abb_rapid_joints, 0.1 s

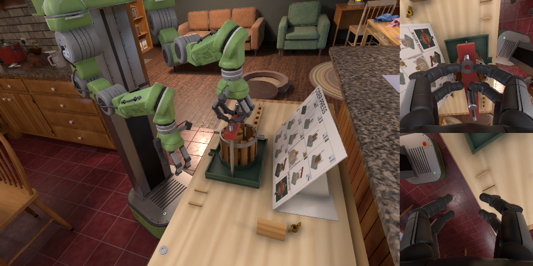R joints 0 -21 85 47 122 145 130, 488 -200 151, 0 0 -100, 99 -13 0, 49, tips 18 -33 147, 18 33 146, -18 33 147, -18 -33 146. L joints -23 42 54 15 57 -147 94, 608 -16 275, -1 4 -100, -98 -20 0, 19, tips 18 19 131, 18 -16 131, -18 -12 130, -18 12 130. Torso joints 717. Base. Camera 956 -526 668, -58 58 -58, 75 65 -11
T_ROB_R: MoveAbsJ [0.2,-20.7,85.4,46.5,122.3,144.6,129.6], vmax, fine, tool0;
T_ROB_R: g_MoveTo 49.2;
T_ROB_R: Set_thumb [18.4,-32.6,146.7];
T_ROB_R: Set_index [18.4,32.6,146.2];
T_ROB_R: Set_middle [-18.4,33.2,146.9];
T_ROB_R: Set_ring [-18.4,-33.0,146.1];
T_ROB_L: MoveAbsJ [-22.9,41.7,54.3,15.1,57.5,-147.4,93.5], vmax, fine, tool0;
T_ROB_L: g_MoveTo 18.9;
T_ROB_L: Set_thumb [18.3,18.7,131.1];
T_ROB_L: Set_index [18.4,-16.1,131.5];
T_ROB_L: Set_middle [-18.4,-12.0,129.8];
T_ROB_L: Set_ring [-18.4,12.1,130.0];
Set_torso [717.2];
Set_base [0.0,0.0,0.0];

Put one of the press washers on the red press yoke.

T_ROB_R: Set_index [18.4,32.7,146.1];
T_ROB_R: Set_middle [-18.4,33.1,147.0];
T_ROB_R: Set_ring [-18.4,-33.8,146.1];
T_ROB_L: MoveAbsJ [-23.3,42.3,52.8,15.8,56.6,-146.2,93.1], vmax, fine, tool0;
T_ROB_L: g_MoveTo 4.1;
T_ROB_L: Set_thumb [18.3,16.7,129.5];
T_ROB_L: Set_index [18.4,-13.0,130.3];
T_ROB_L: Set_middle [-18.4,-12.1,129.7];
T_ROB_L: Set_ring [-18.4,12.0,129.4];
Set_base [0.2,0.0,0.0];
